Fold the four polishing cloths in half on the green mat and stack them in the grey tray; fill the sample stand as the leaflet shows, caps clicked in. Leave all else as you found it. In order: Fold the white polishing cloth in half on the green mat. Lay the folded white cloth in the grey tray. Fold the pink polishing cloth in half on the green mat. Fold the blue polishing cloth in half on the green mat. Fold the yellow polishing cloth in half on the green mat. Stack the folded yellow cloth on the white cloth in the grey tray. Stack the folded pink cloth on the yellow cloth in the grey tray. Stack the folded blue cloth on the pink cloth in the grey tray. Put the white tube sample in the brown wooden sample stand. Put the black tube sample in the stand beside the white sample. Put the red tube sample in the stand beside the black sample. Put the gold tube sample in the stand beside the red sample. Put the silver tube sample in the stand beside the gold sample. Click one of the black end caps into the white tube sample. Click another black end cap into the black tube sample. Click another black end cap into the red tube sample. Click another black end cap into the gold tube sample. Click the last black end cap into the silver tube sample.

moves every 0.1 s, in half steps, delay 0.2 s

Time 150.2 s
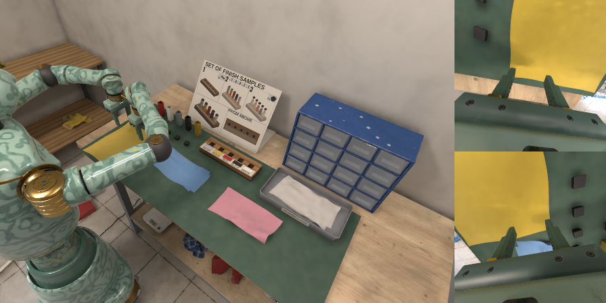C546 R417706466500600500561500579055e448659400 L386707490500600500439500420054e316658501

hold
hold
R493498493 L493498493
R490500483 L488500484
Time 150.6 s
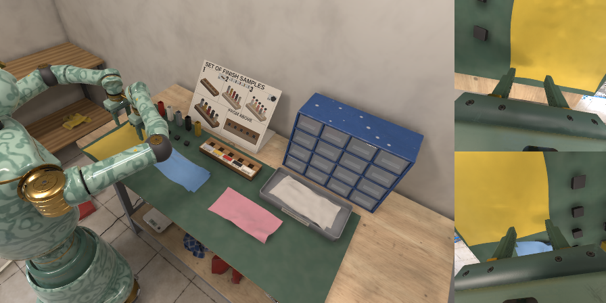C546 R418706466500600500561500579055e448659400 L386707489500600500439500420054e316658501

R485500472 L480500475
R478500464 L472500470
R473500456 L465502463
R468502452 L464504456
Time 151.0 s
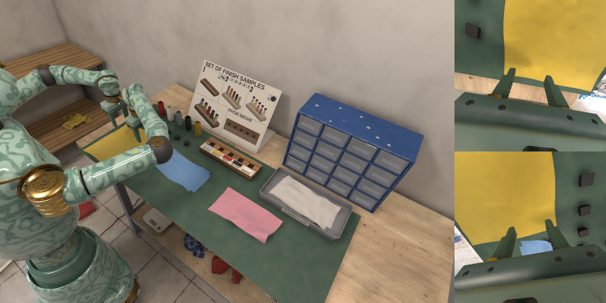C546 R415706461500600500561500579055e450660398 L382707485500600500439500421054e313658502

R470506455 L468506459500500500500
R474512462 L472510466
R481524472 L480522475
R487536482 L487536482
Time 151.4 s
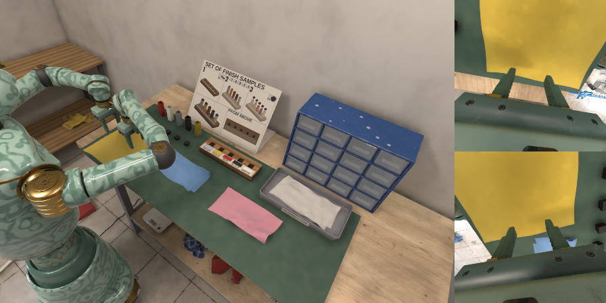C546 R409708452500600500561500579055e452662394 L376709477500600500439500421054e309660503

R491542489 L491542489
R495540491 L494540494
R497532495 L497532495
R499522498 L498522497
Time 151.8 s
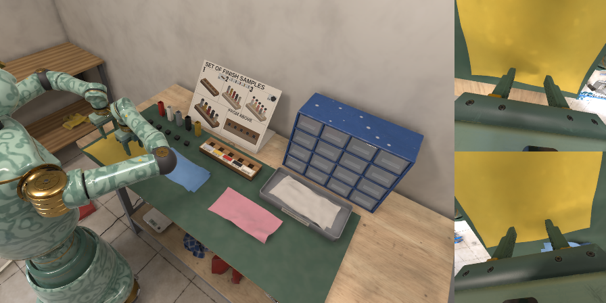C546 R407717449500600500561500579055e452667393 L374718474500600500439500421054e308666504

R499512498 L499510498
L500504500
hold
hold
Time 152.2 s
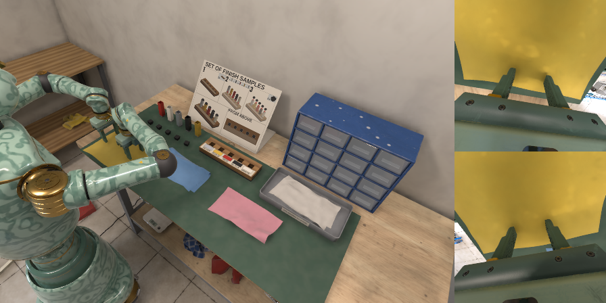C546 R407719449500600500561500579055e452669393 L373720474500600500439500421054e308668503

hold
R500502500 L499502498
R500504500 L499504498
R499508498 L499506498
R499508498 L500506500
R499506498 L500506500
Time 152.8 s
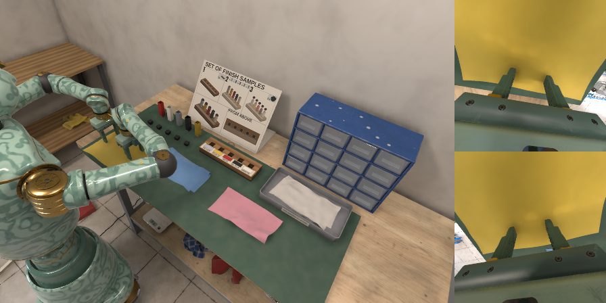C546 R407720449500600500561500579055e452670392 L373721474500600500439500421054e308668503

R500506500500500500494 L500506500500500500495
R500508500 L500508500
R500508500500500500494 L501508502500500500492
R501508502 L502508503
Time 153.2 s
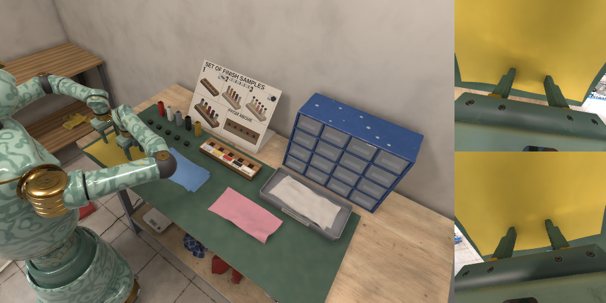C546 R407721449500600500561500579050e452670392 L373721474500600500439500421050e308669503

R504506502498500501493 L503506505502500499493
R505508504 L503506505
R504506502500500500494 L503506505499500498494
R505506504 L504506507
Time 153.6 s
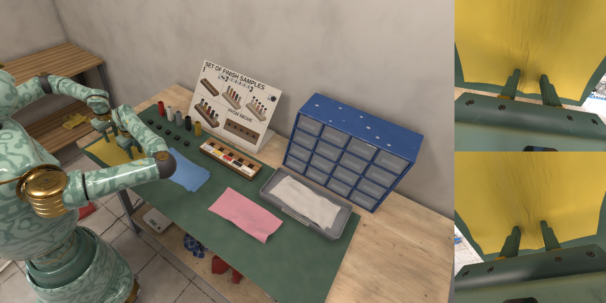C546 R407721449500600500561500580037e452670393 L374721474500600500439500421038e308669503

R504506502499500498494 L504506507502500499493
R504508502 L504506507
R504508502500500500493 L503506505502500499494
R505506504 L504506507
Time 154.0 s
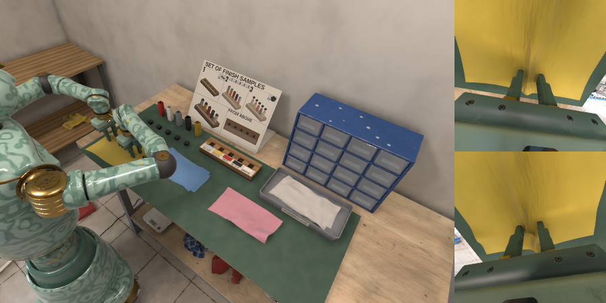C546 R407721449500600500561500580027e452670393 L374721475500600500439500421026e308669503

R505508504500502500494 L504506507500500500494
R505508504 L505506509
R505506504500500500495 L504506507502500499494
L504508507
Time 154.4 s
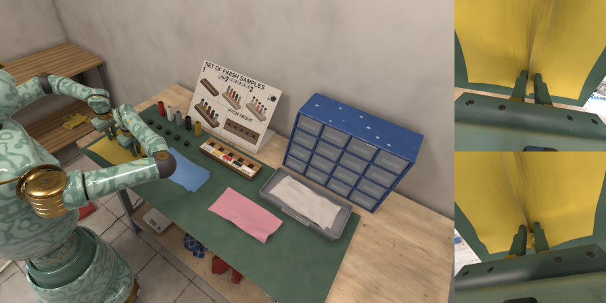C546 R408721450500600500561500579015e452670393 L374721475500600500439499421015e309669503

R506508506499500498495 L504508507500500500495
R506508506499500498495 L505506509
R507508507
hold
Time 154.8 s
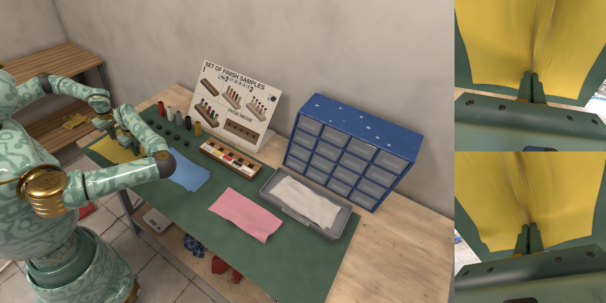C546 R408721450500600500561500580003e452670393 L375721476500600500439500421002e309669503

R506506506 L503508505
hold
hold
hold
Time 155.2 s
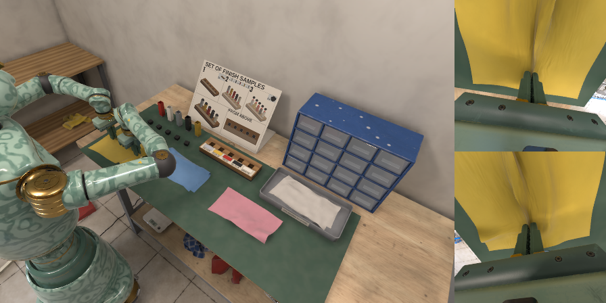C546 R408721451500600500561500580003e452670393 L375721476500600500439499421002e309669503

R504502502 L503502505
R502496503 L503496505502500499500
R501486502502502499500 L502486503
R499476498 L499476498
R498476497 L498476497
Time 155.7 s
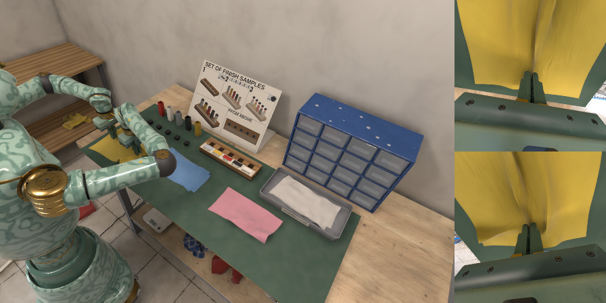C546 R409720451500600500561500579002e452669393 L376721477500600500439500421002e309668503

R499482498 L499482498502500499500
hold
L500496500
hold
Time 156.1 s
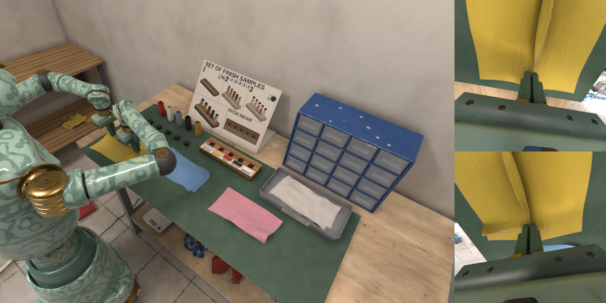C546 R408716451500600500561499579002e452667393 L375717476500600501439501421002e309666503

hold
R500494500 L497494499
R499486498 L497488499
R496476498 L498478497
R496470498 L497472495
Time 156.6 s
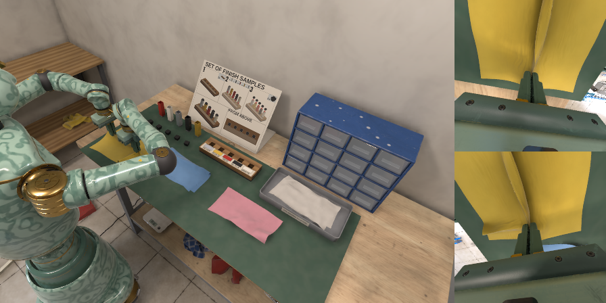C546 R408715451500600500561500579002e452666393 L375716476500600501439501421002e309665504

R495462496 L496462493
R493454493498500501500 L493454493498500501500
R491446489 L491446489
R489442486 L489442486
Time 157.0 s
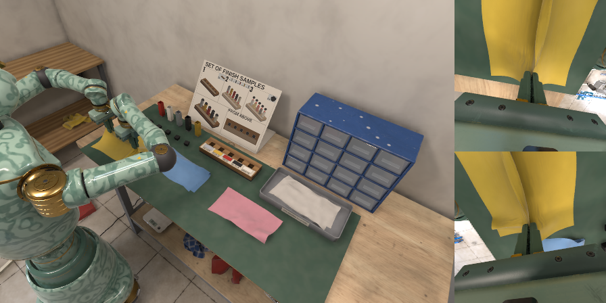C546 R408707450500600500561500579002e452662394 L374708475500600500439500421002e309660504

R487442482 L484442482
R485442479 L482442478
R482448478 L481448477
R482456478 L484456477
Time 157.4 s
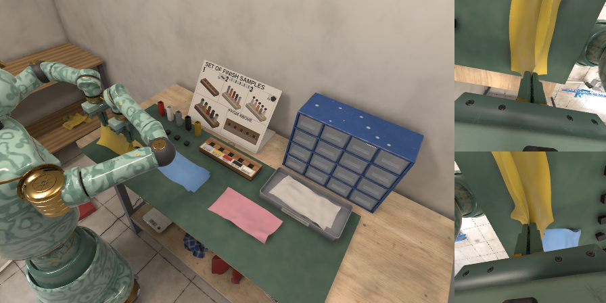C546 R405695447500600500561500579002e452654394 L372696472500600500439500421002e308653503

R483464480 L486466481
R487472482 L488474484
R490480487 L490480487
R494486490 L492486491
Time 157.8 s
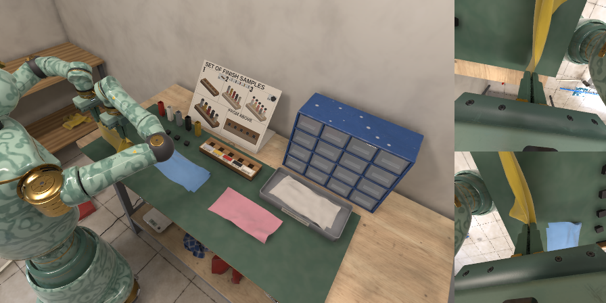C546 R402688443500600500561500579002e452650393 L369689468500600500439500421002e308649503

L496492493
R499498498 L498498497
hold
hold
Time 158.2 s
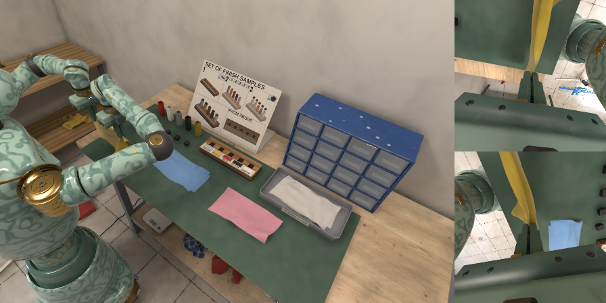C546 R401686442500600500561500579002e451649393 L368687466500600500439500421002e308648503

hold
hold
R499500498501500502500
hold
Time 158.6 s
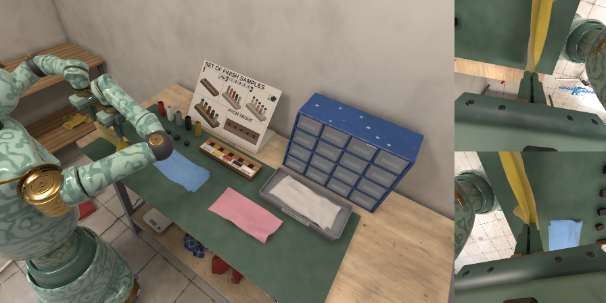C546 R401686442500600500561500579002e451649393 L368687467500600500439500421002e308648503

hold
hold
hold
hold
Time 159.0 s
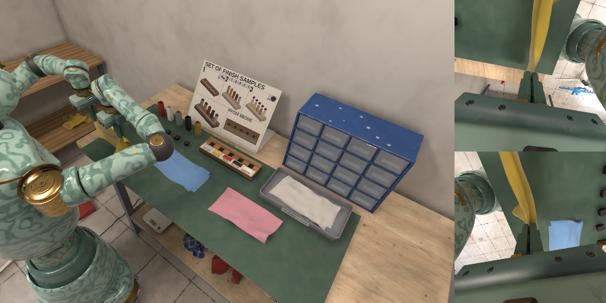C546 R401686442499600500561500579002e452649393 L368687467500600500439500421002e308648503

hold
hold
R500502500 L500504500
R500508500 L500508500
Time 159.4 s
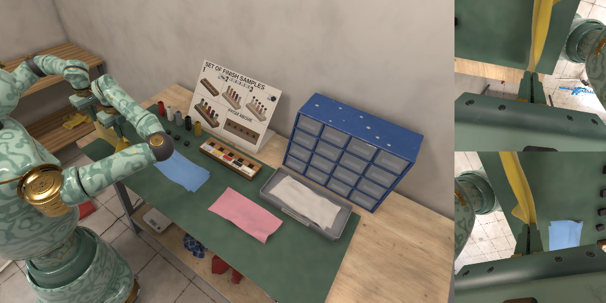C546 R401686442499600500561500579002e452649393 L368687467500600500439500421002e308648503

R500512500 L500512500
R500514500 L501514502
R501518502 L502516503
R502520503 L503518505
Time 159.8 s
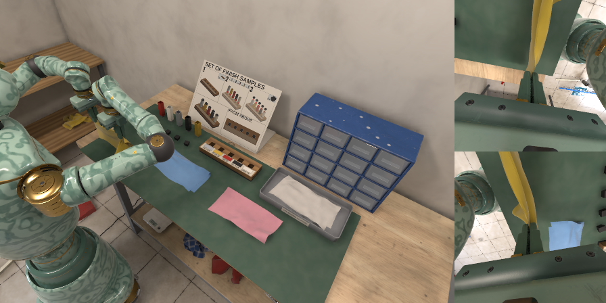C546 R401688442499600500561500579002e452651393 L368689467500600500439500421002e308650503

R505520504 L506520506
R507520507 L508520509
R512520516 L512518516
R517518525 L517518525
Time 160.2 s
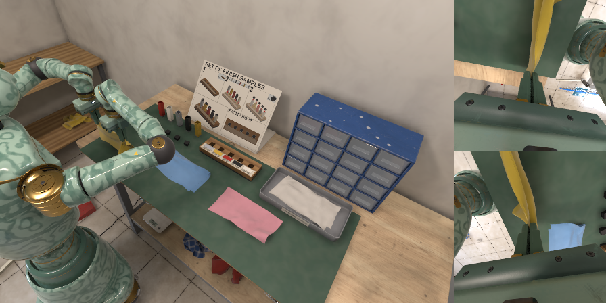C546 R402693443499600500561500579002e452654393 L369694468500600500439500421002e308652503

R523520530 L523520530
R527520533 L527520533
R528524534 L527524533
R525528534 L525528534
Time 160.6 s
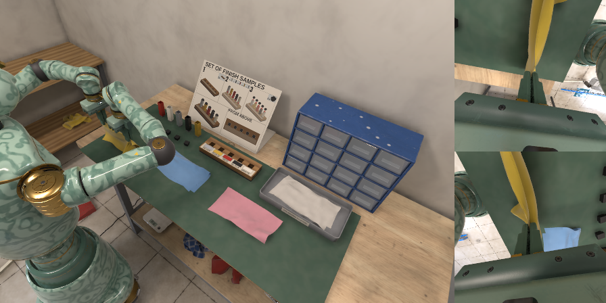C546 R407697449499600500561501579002e452655394 L374698474500600500439500421002e309654503

R525532534 L525530534
R525534534502500499500 L525532534
R524532532 L524534532
R523532530 L524532532
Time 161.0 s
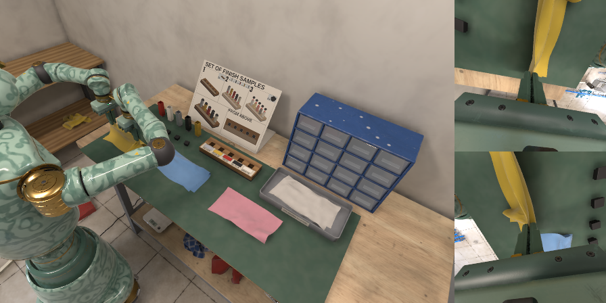C546 R412704456499600500561501579002e451658396 L379704482500600500439499421002e311657503

R523532530 L523530530
R522530529 L522528529
R521526527 L520526525
R519524523 L519524523
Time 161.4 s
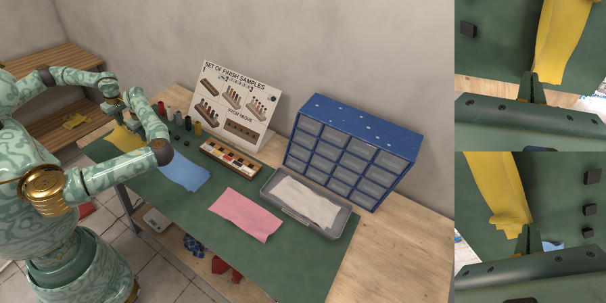C546 R417710463499600500561500579002e450662398 L384711488500600500439500421002e314660502

R515522521 L515522521
R513520518 L513520518
R511516514 L511516514
R509512511 L510514513
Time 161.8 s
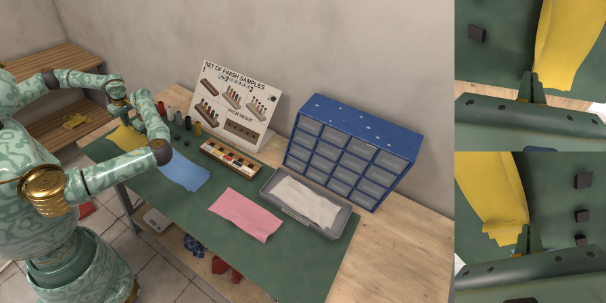C546 R421715467499600500561500579002e448664400 L388716493500600500439500421002e317662501

R508510509 L508510509
R507510507 L507508507
R504508507 L504508507
R503506505 L503506505
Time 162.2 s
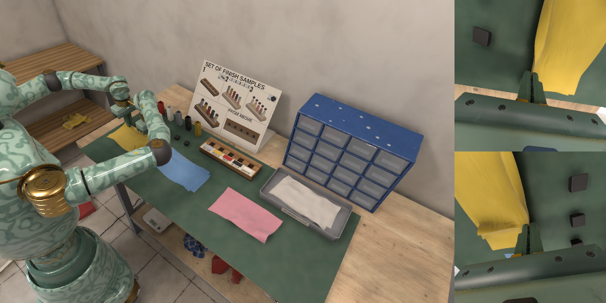C546 R423718470499600500561500579002e447665401 L390718495500600500439500421002e318664500

L502504503
R500500500
hold
hold
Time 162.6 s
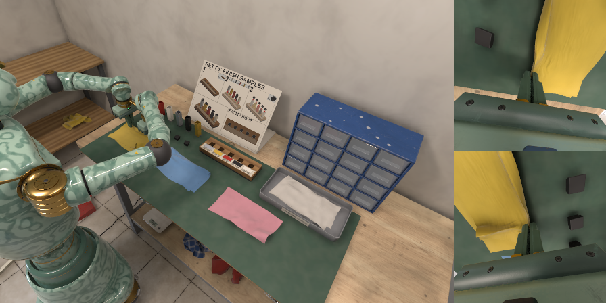C546 R423719471499600501561500579002e447666402 L390720496500600500439500421002e319664500

R501498502500500500514
R502496503500500500524
R502494503
R501494502
R500488500
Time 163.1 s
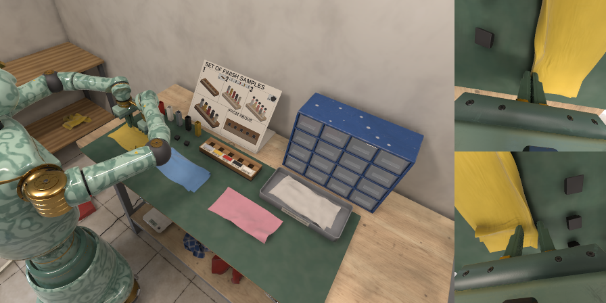C546 R424718471499600500561500579026e446665402 L390720496500600500439500421002e319664500

R499480498
R498472497
R493468493500500500495
R486470485
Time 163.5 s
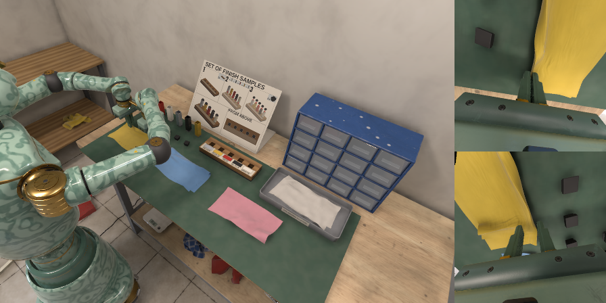C546 R424715471499600501561500579026e447663402 L390720496500600500439500421002e319664500

R478476476499500498490
R464486461
R453492449499498498495
R451500450
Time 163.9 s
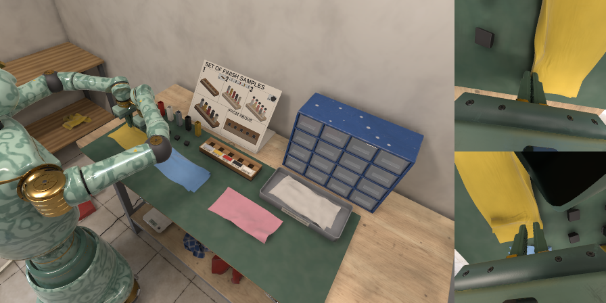C546 R419710466500600500561500579012e448661400 L390720496500600500439500421002e319664500

R458508458498500501495
R467516469
R474520476
R481518484
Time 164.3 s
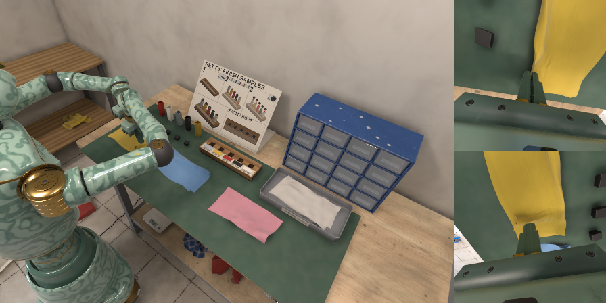C546 R410711458500600500561500579000e450663398 L390720496500600500439500421002e319664500

R485514488
hold
hold
hold
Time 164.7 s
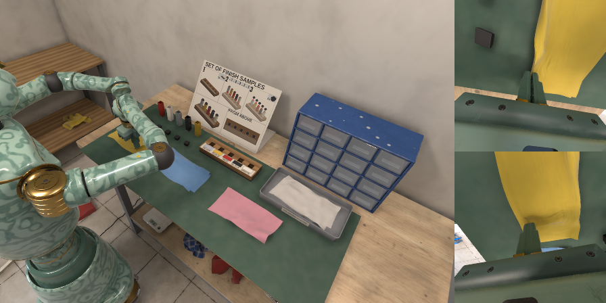C546 R407715455500600500561500579000e450665397 L390720496500600500439500421002e319664500

R501504497
R505510492
R507516489
R511518487
R510516489
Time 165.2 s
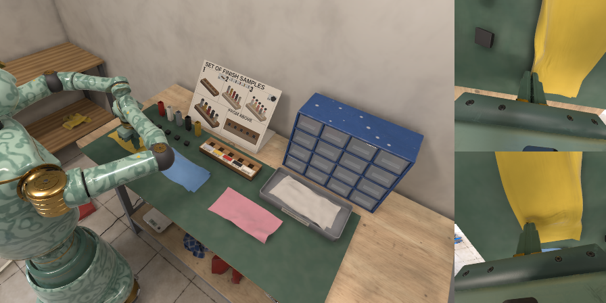C546 R408716454500600500561500579000e451666396 L390720496500600500439500421002e319664500

R507512493
R504506495
R501502497
hold
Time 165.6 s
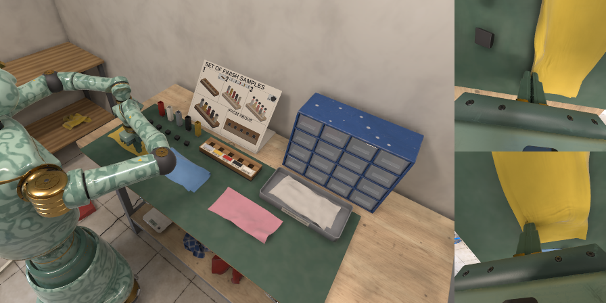C546 R410719453500600500561500579000e452668394 L390720496500600500439500421002e319664500

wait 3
R499500498
R499502498
R501502497
R506502494
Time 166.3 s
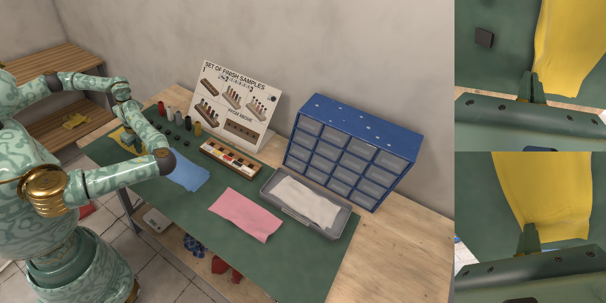C546 R410720452500600500561500579000e452668394 L390720496500600500439500421002e319664500

R507500493
R509500492
R509502492
R508502490
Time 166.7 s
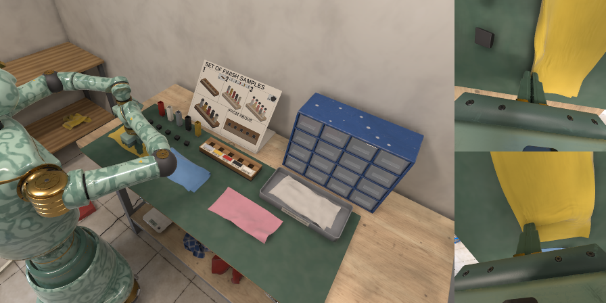C546 R411720451500600500561500579000e453668392 L390720496500600500439500421002e319664500

R508502490
R510502489
R510502489
R510500489
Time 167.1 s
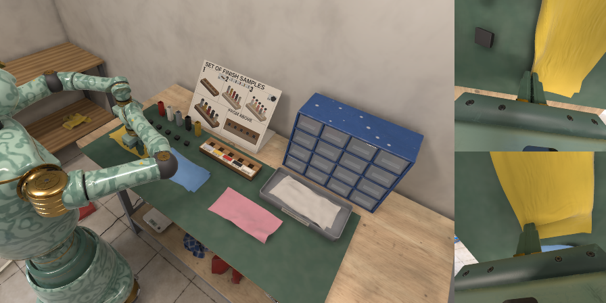C546 R413720450500600500561500579000e454668390 L390720496500600500439500421002e319664500

R510500489
R511502491
R509502492
R509500492
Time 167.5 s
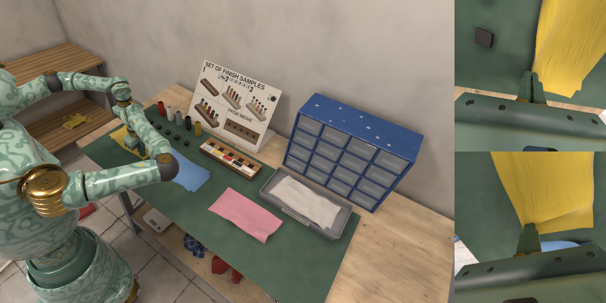C546 R415720448500600500561500580000e455668388 L390720496500600500439500421002e319664500

R506500491
R504500495
hold
hold
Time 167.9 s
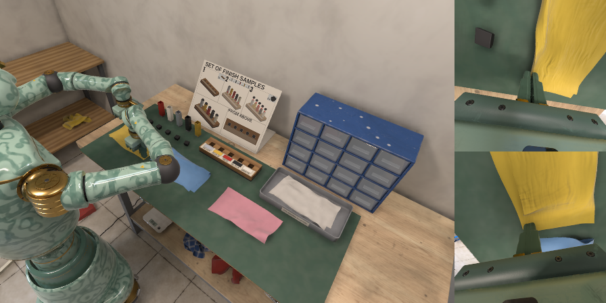C546 R416720447500600500561500579000e456668386 L390720496500600500439500421002e319664500

hold
R500492500 L500498500500500500512
R501482502 L501496502500500500520
R500474504502500499500
R502470511502500499513 L501496502500500500507
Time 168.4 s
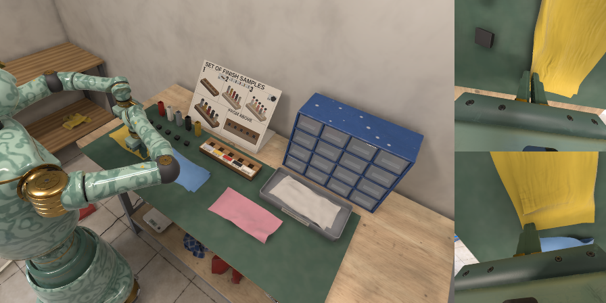C546 R417719447500600500561500579000e456667386 L390720496500600500439500421022e319664500

R506470525
R512474542501500502514 L501496502
R516478561 L501496502
R520484570500500500504 L503492501500500500503
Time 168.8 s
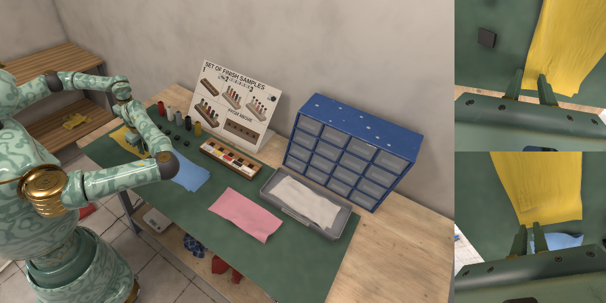C546 R418714450500600500561500580025e454664389 L391719496500600500439500421029e319664500

R520492567 L504488502
R520502560 L504484502
R518508548 L504482500
R516510537502500499503 L506482499
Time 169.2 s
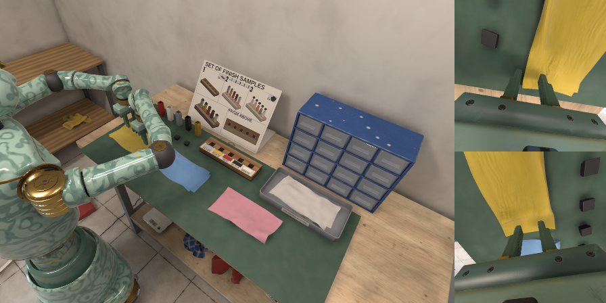C546 R422711464500600500561500579030e449661399 L391717497500600500439500421032e320662500

R511510526 L503486498
R508508516 L502492499
R502504508 L501496497
hold
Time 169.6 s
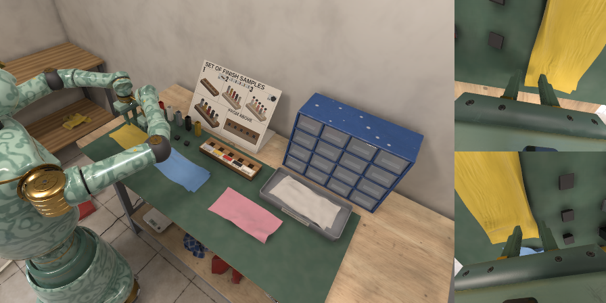C546 R425713472500600500561500580033e446662403 L392714497500600500439500421032e321661499

L499498498
hold
hold
hold
R499510498 L499510498
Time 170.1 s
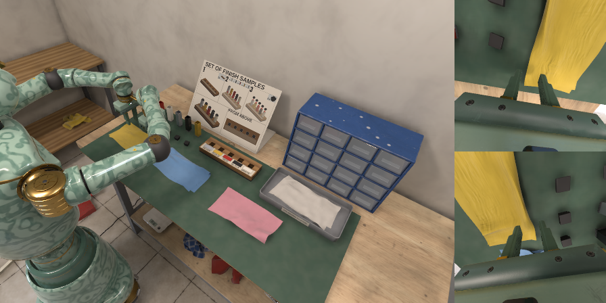C546 R425713472500600501561500580033e446662403 L393714497500600500439500421032e321661499

R501522497 L499522498
R500528496498502501500 L499530498
R500524496 L500526500
R498514497 L500516500
R499504498
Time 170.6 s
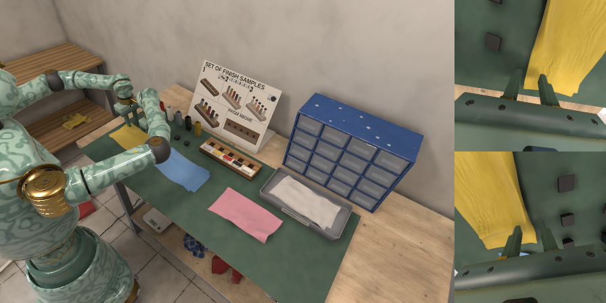C546 R425718472500600500561500579033e446665403 L393719497500600500439500421032e321664499

hold
L499498498
hold
R499502498 L499500498
R499504498 L499504498
R500506500 L500506500
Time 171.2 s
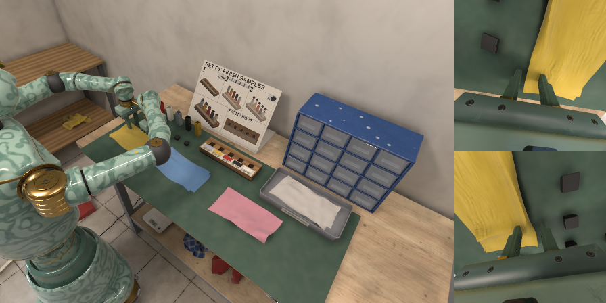C546 R425719472500600500561500579033e446665402 L393720497500600500439500421032e321664499

R500506500 L500506500
R499506498 L499504498
R499506498500500500495 L499504498500500500496
R498506497 L497506499
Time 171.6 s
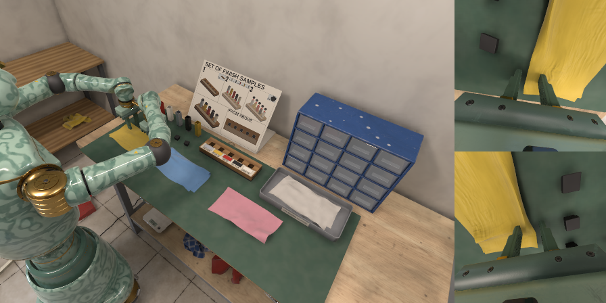C546 R425720472500600500561500579033e446666402 L393721497500600500439500421032e321665499

R498506497502500499495 L496506498500500500491
R498506497 L496506498
R498506497500500500496 L498506497500500500496
R497506495 L495506496
